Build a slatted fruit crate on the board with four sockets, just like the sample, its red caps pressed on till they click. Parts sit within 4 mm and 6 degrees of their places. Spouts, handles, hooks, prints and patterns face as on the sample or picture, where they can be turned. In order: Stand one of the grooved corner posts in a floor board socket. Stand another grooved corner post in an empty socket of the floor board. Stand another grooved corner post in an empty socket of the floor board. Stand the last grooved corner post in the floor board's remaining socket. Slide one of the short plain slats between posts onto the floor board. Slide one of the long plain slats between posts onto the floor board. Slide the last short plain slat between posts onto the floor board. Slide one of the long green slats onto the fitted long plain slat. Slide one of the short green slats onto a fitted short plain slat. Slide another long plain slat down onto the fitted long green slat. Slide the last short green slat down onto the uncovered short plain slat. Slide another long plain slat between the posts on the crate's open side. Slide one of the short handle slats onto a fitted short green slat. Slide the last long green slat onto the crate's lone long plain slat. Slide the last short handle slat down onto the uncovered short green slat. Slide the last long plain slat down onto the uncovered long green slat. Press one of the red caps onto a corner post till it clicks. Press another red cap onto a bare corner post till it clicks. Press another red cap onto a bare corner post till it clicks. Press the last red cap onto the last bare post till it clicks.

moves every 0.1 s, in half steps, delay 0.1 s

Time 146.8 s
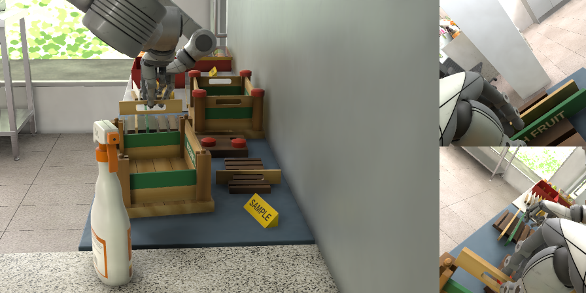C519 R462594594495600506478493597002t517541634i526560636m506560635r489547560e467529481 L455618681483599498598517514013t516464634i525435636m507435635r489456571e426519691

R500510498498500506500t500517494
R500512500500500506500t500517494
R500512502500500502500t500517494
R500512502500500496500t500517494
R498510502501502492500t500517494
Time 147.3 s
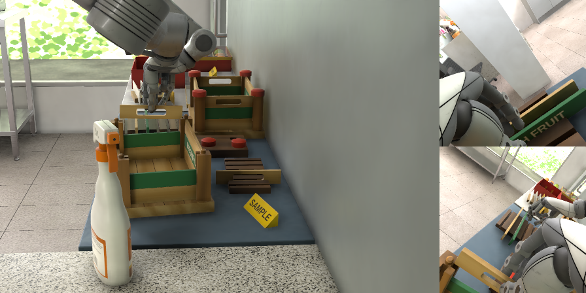C519 R462597594491600504478494597002t517541634i526559635m506559635r489547560e467530483 L455618681483598497598517514013t516464634i525435636m507435635r489456571e426519691

R494508500503502490500t500517494
R494506498503500492500t500517494
R494506496502500494500t500518494
R497506494500500494500t500518494
R497506494500500494500t500518493
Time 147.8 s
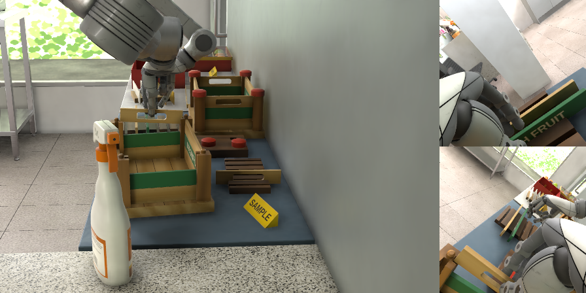C519 R462599594497600506479494597002t517541634i526559635m506560635r489547560e464533481 L455617681483599498598517514013t516464634i525435636m507435635r489456571e426519691

R496506498t500517493
R496506502500500498500t500517493
R496504504500500498500t500517493
Rt499517494
R498498500t499517494
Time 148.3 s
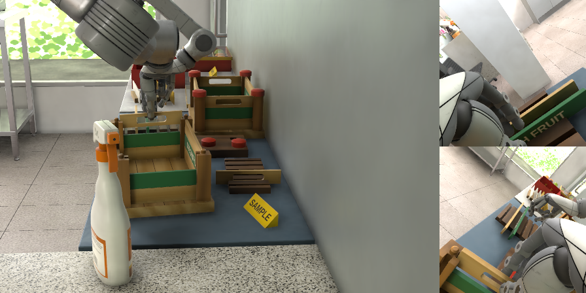C519 R462601594500600506478494597002t517541634i526559635m506559635r489547560e463535481 L455618681483598497598517514013t516464634i525435636m507435635r489456571e426519691

Rt499517494m500493497
R498500500502500500500t499518494 L494498500
R498510498504500502500t499518494 L482502497500498500500
R500522498508500503500t499518493 L468508495
R498524498506500502500t499518493 L462520495500498500500
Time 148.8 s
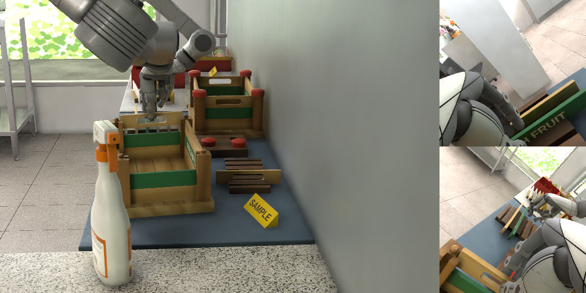C519 R462602594500600507478493597002t517541634i526559635m507560635r489547560e462535481 L454618681483599498597517514013t516464634i525435636m507435635r489456571e425519692

R498518500t499513495i499493497m500494497 L468528495500498500500
R498508500t500504499i500498499m500498499 L480534496
Rt500499500i500501500m500501500 L492534497
L498526498
Ri499501500m500501500 L498516498
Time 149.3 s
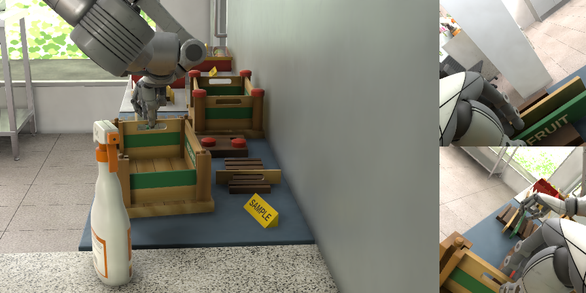C519 R462606594498600510479490597005t517539634i526560636m507561635r489547560e461537480 L448626680483598497597518515013t516464634i525435636m507435635r489456571e422525691

R498498500t500499500i500501500m500501500 L498506500
R498494500t500497500i500503500m500503500 L498504500t500499500i500502500m500502500
R498480500t499496500i500503500m500504500 Lt501496500i500506500m499505500
R500464498t500498500i500503500m500503500r500499502 Lt501496500
R512458495r500498505 Lt501496500i500506499m500505500
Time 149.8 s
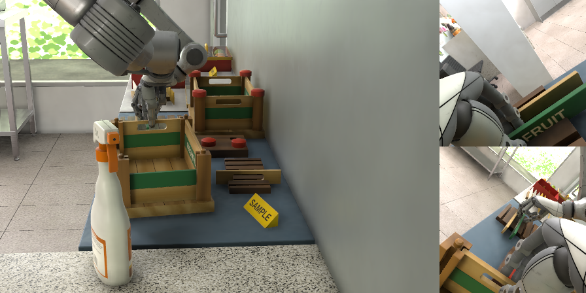C519 R462604593498600510478490597011t516537634i526563636m507564635r489547560e462536480 L448627680482598497597518515010t516463634i525437636m507436635r489456571e422525690

R529464486500502500500r500499506 L496504498t501496500i500501499m500504500
R556478473500504500500r500499506 Lt500496499i500503499m500501499
R582490461500506500500r500499505 L498498498t501490496i499506498m500503498r500500498
R596500456498508500500r500498504 L498486500t502483493i498510497m499507496r500500497
R600506454498508500500r500499503 L498472500t502483493r500500497
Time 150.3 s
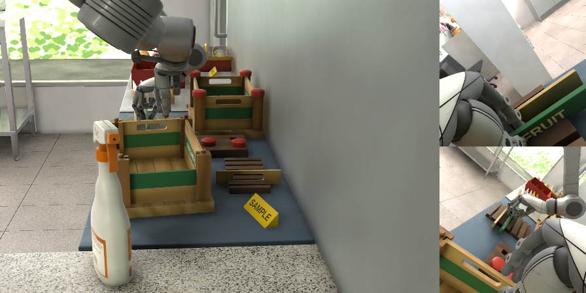C519 R476597587499600510482490598013t516536634i526565636m507565635r489544569e467523476 L448628680483598497597518515003t517459634i526440635m507440635r489456570e422525691

R600506454498508500500 L498462500t501483494i498510496m499508496r500500497
R600506452498508500500 L496456498t501484494r500500497
R600506452498508500500 L496438496t501483494r500500497
R598510454498508500500 L499420492t501483494r500499497
R592520457498508500500 L500406478t501483494r500499497e504436524
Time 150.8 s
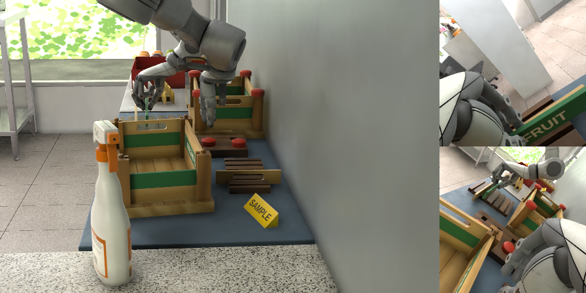C519 R501599576499600509488491599013t516536634i526565636m507565635r489544571e470516476 L448618680483599498597517515002t517459634i526441635m506440634r489456565e421517697

R582534461498508500500 L501402460t501483494r500499497e511436515
R561554471 L503416436500498500500t501483494
R538566481498504498500 L505438412t501483494r500499498
R515560489 L505464396t501483494m500507497
R504542496 L505484388498498500500t501483494r500499499
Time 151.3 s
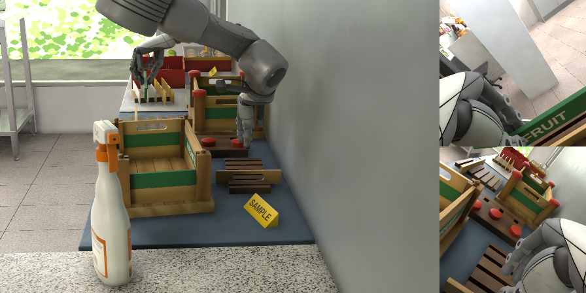C519 R520612567499600508494492600013t516536634i526565636m507565635r489544571e470525484 L449595664484599498597516516002t517459634i526441635m506440634r489454561e425502699

R498522500 L505494386t501483494
L505496388500498498500t501483494
L505494386500498498500t502483494
L507494386t502483494
L507494386498498498500t502483494
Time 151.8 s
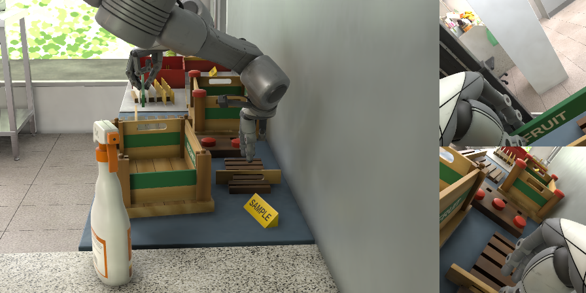C519 R521617567499600507494493600013t516536634i526565636m507565635r489544571e469527485 L451594637485599498597515517002t517459634i526441635m507440635r489454560e433506689

L505496388t502483494
L505496388498498496500t502483494
L505494390t502483494
L505494390500498498500t502483494
L507494390500498496500t502483494
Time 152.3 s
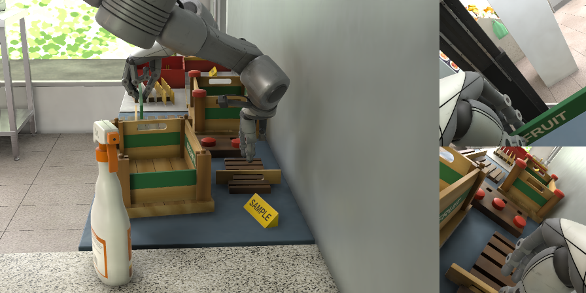C519 R521617567499600507494493600013t516536634i526565636m507565635r489544571e470527485 L454593607487599498597513518002t517459634i526441635m507440635r489454560e442510670

L507494388t502483494
L505494390498498498500t502483494
L503496390498498498500t502483493
L505494394498498496500t502483493
L504494406t502483494
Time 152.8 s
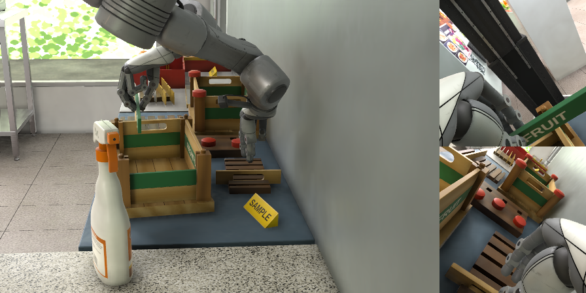C519 R521617567499600507494493600013t516536634i526565636m507565635r489544571e470527485 L456592574488599498597512520002t517459634i526441635m507440635r489454560e449514641

L504498424t502483494
L502508454t502483494
L500518480t502483494
L498514498t502483494
Lt502483494
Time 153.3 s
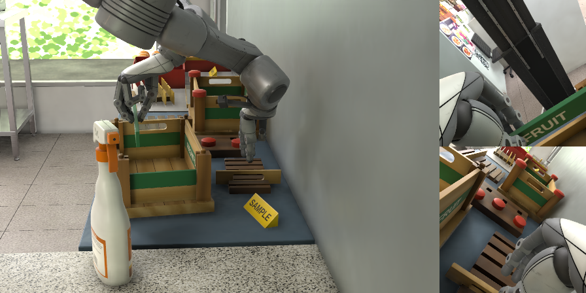C519 R521617567499600507494493600013t516536634i526565636m507565635r489544571e470527485 L457594560489599498597511520002t517459634i526441635m507440635r489454560e448516630

L498498504500498498500t502483493
L496498502t502483493
L496498500500500498500t502483493
L496498500t502483494
L486496501502500500500t502483494
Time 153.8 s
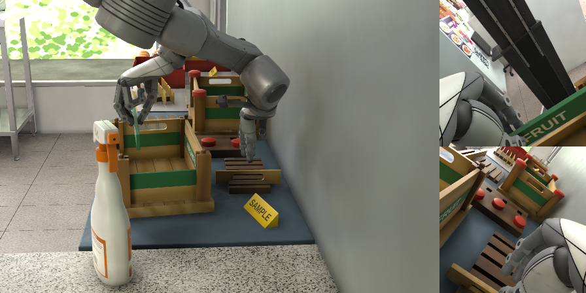C519 R521617567499600507494493600013t516536634i526565636m507565635r489544571e470527485 L457595560491600498597510521002t517459633i526441635m507440635r489454560e448517630

L472496500504498502500t502483494
L460496497504496502500
L456496496504496502500
L464500497504498500500
L476506498504498500500
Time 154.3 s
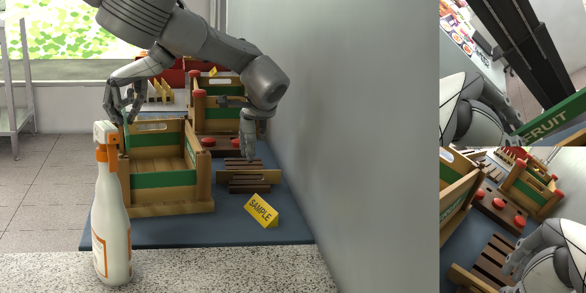C519 R521617567499600507494493600013t516536634i526565636m507565635r489544571e470527485 L450594559489599501597510524002t517459634i526442635m507440635r489454560e448517632

L488512499504498502500
L494514500
L496512498
L496510496498500498500
L496510498496500498500
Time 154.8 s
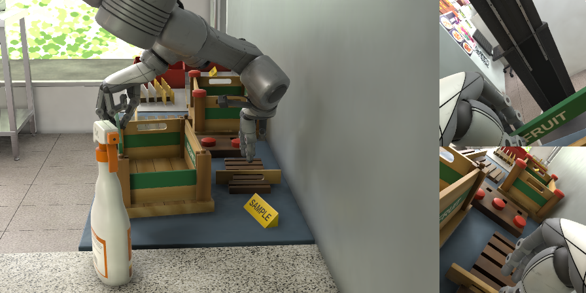C519 R521617567499600507494493600013t516536634i526565636m507565635r489544571e470527485 L448597558488599503596511525002t517459634i526442635m507440635r489454560e447519630

L496508502494500498500
L498506504494500500500
L500506504496500500500
L502506502
L502504502496500498500
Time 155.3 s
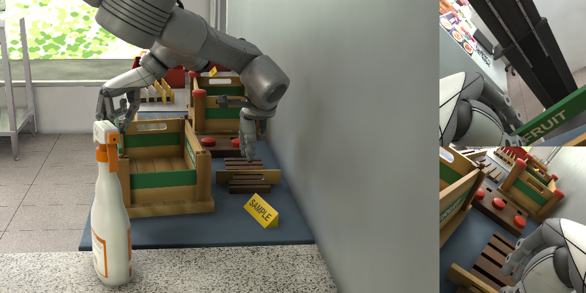C519 R521617567499600507494493600013t516536634i526565636m507565635r489544571e470527485 L448600558489599499596511524002t517459634i526442635m507440635r489454560e446521631

L496504504
L494504505
L494504503
hold
L496498500
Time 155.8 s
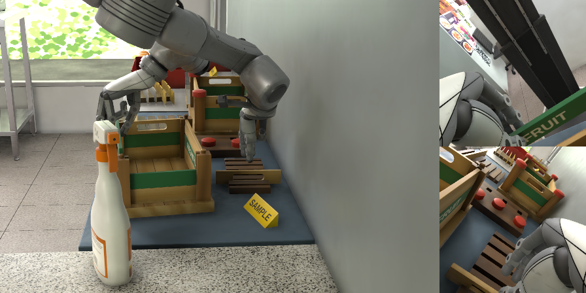C519 R521617567499600507494493600013t516536634i526565636m507565635r489544571e470527485 L448602558490599498596510524002t517459634i526442635m507440635r489454560e446522632

hold
hold
hold
L496498504
hold
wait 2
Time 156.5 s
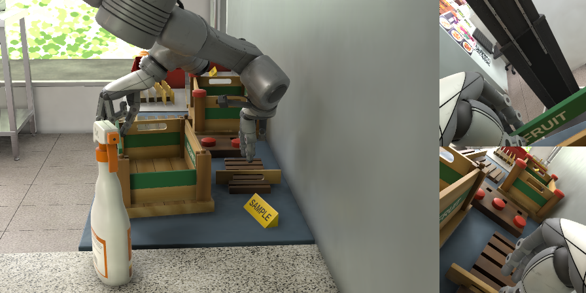C519 R521617567499600507494493600013t516536634i526565636m507565635r489544571e470527485 L448602559490599498596510524002t517459634i526442635m507440635r489454560e446522632

R496514502 L496510502
R496530502 L496524502
R496540502e498524530 L498538502500500502500
R498538502 L498544502
R498528500 L498540502
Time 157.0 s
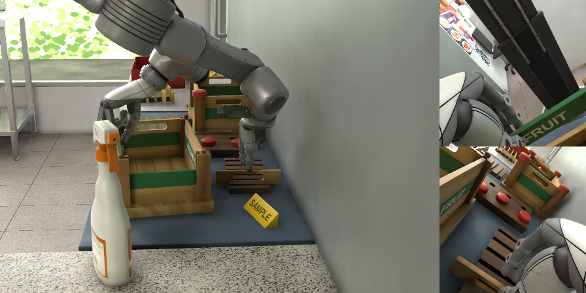C519 R521624567499600507494493600013t516536634i526565636m507565635r489544571e469531489 L448609558489599498596512524002t517459634i526442635m507440635r489454560e444526629

R496518502 L498532502
R496506500 L498522502
R496500502t500502500i500498500m500498500 L498514502t502487496i498507498m500506497
R498498502t501505500i500494500m500495500 Lt501495499i499502499m500502499
Lt500501500i500500499m500499500
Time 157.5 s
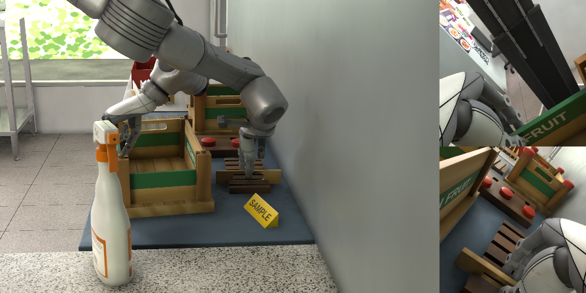C519 R521627567499600507494493600011t516537634i526564636m507564635r489544571e468533490 L448615559489599498596511524002t517460634i526441635m507440635r489454560e442530627

Rt501504500i500494500m500495500 L498496502i500499500
Rt500499500i500499500m500495500 Lm500499500
Rt500505499i499497499m499498499 Lt500501500i500499500m500499500
R496496500t501513495i498494497m499496497r500500497 L496494500t500502500i500497500m500497500
R496484500t502520493i498491497m499494496 L496478500t500503500
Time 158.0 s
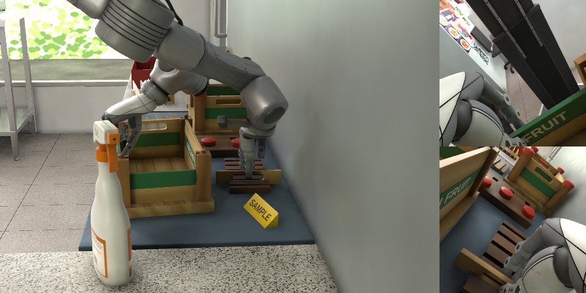C519 R521627567499600507494493600003t517540635i526559636m507559635r489544570e468533491 L448614558489599498596511524008t516462634i526439635m507438635r489454560e442529627

R498470502t502519493i498491496m500493496r500500497 L498460502t500501500i500497500r500501502
R498460502t502518493i498490496m500492496r500500497 L497436508i500498500r500501506
R496456502t502518493r500500497 L497422518m500499500r500503507
R494440500t501518493r500500497 L497422542500502500500i499499500r500502507
R490422495500498500500t501518493r500501497e513452469 L496436570t500501500r500501505e516450574
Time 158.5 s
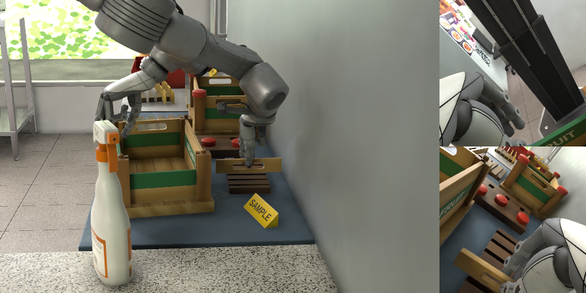C519 R521617567500600507494493600002t517541634i526559635m508559635r489544565e469527485 L448598562490599498597510524012t516463634i526435635m507435635r489457568e447519637

R483408489t501518493r500501497e508440454 L496464594500502500500
R470402479500498500500t501518493r500501497e499440444 L497492608
R449412464500496500500t501518493e485444433 L497512612500504502500r500500501
R432432448500494502500t501518493r500501498e474448428 L495516612
R421460437500492502500t501518493e464460427 L495518610502502500500
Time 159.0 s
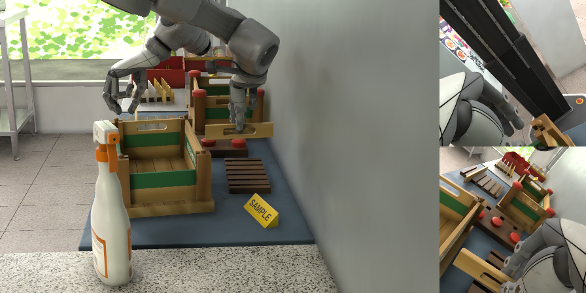C519 R511595559500600507491493599002t517541634i526559635m508559635r489545561e467510468 L448596589490599497597510521013t516464634i525435635m507435635r489457571e445513660

R413482431500492502500t501518493r500501499e458468430 L497518610502502498500
R409492430500492502500t501518493 L495518610
R411492430500492502500t501518493 L497518610500504500500
R411494430500490502500t501518493 L497518610
R413494433500490502500t501518493 L497518608
